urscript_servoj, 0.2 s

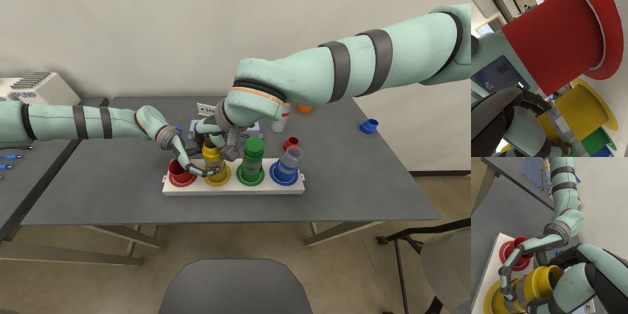R joints 119 47 -88 119 -114 55 -145, 411 57 142, 0 0 -100, 53 85 0, 46, tips 13 9 105, 18 68 105, 4 68 105. L joints 95 66 -100 104 -20 73 -34, 410 57 93, 10 -95 -29, 99 10 0, 41, tips 14 -11 104, 19 -64 105, 3 -64 105. Torso joints 192. Base. Head 0 43. Camera 174 1 441, 59 0 -81, 0 -100 0
servoj([2.0766, 0.8261, -1.5277, 2.0856, -1.9951, 0.9684, -2.5331]) # right
rq_move(109) # right
set_thumb([0.013, 0.009, 0.105]) # right
set_index([0.018, 0.068, 0.105]) # right
set_middle([0.004, 0.068, 0.105]) # right
servoj([1.6535, 1.1439, -1.7426, 1.8137, -0.3476, 1.2816, -0.5907]) # left
rq_move(125) # left
set_thumb([0.014, -0.011, 0.104]) # left
set_index([0.019, -0.064, 0.105]) # left
set_middle([0.003, -0.064, 0.105]) # left
set_torso([0.192])
set_base([0.000, 0.000, 0.0000])
set_head([0.0000, 0.7511])

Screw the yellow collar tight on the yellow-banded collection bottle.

servoj([2.0756, 0.8258, -1.5276, 2.0845, -1.9950, 0.9709, -2.5283]) # right
rq_move(162) # right
set_thumb([0.013, 0.024, 0.103]) # right
set_index([0.018, 0.059, 0.104]) # right
set_middle([0.004, 0.063, 0.104]) # right
servoj([1.6533, 1.1437, -1.7426, 1.8128, -0.3476, 1.2826, -0.5909]) # left
rq_move(172) # left
set_thumb([0.017, -0.044, 0.095]) # left
set_index([0.018, -0.044, 0.100]) # left
set_middle([0.003, -0.053, 0.101]) # left
set_base([0.000, 0.000, 0.0003])
